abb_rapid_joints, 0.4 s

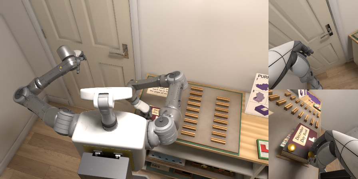R joints 76 25 -98 90 -94 100 12, 447 -90 92, 1 0 -100, -33 -94 0, 17, tips 16 34 133, 26 67 135, 6 65 135, -11 46 61. L joints 40 68 -19 131 60 -94 55, 585 337 397, 0 0 -100, -100 0 0, 104, tips 9 10 133, 25 -112 135, 7 -113 135, -11 -113 131. Torso joints 822. Base. Camera -467 -243 1523, 61 14 -78, 15 -99 -6
T_ROB_R: MoveAbsJ [76.5,25.0,-97.7,90.0,-94.2,99.8,12.2], vmax, fine, tool0;
T_ROB_R: g_MoveTo 16.5;
T_ROB_R: Set_thumb [15.8,33.7,133.4];
T_ROB_R: Set_index [25.8,67.4,135.5];
T_ROB_R: Set_middle [6.2,65.4,134.7];
T_ROB_R: Set_ring [-10.8,45.7,60.5];
T_ROB_L: MoveAbsJ [39.5,68.5,-18.7,130.7,60.0,-94.1,54.9], vmax, fine, tool0;
T_ROB_L: g_MoveTo 103.7;
T_ROB_L: Set_thumb [8.8,9.9,133.1];
T_ROB_L: Set_index [24.9,-112.5,134.8];
T_ROB_L: Set_middle [6.5,-112.6,135.3];
T_ROB_L: Set_ring [-11.4,-113.2,131.3];
Set_torso [822.2];
Set_base [0.0,0.0,0.0];

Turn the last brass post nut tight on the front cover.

T_ROB_R: MoveAbsJ [67.9,31.3,-88.3,81.7,-78.6,93.9,42.2], vmax, fine, tool0;
T_ROB_R: g_MoveTo 2.0;
T_ROB_R: Set_thumb [15.9,47.8,129.4];
T_ROB_R: Set_index [23.9,57.5,132.5];
T_ROB_R: Set_middle [6.8,60.0,131.9];
T_ROB_R: Set_ring [-10.8,46.8,60.4];
T_ROB_L: MoveAbsJ [39.4,68.5,-18.6,130.7,60.1,-94.1,54.9], vmax, fine, tool0;
Set_base [0.0,0.1,0.0];
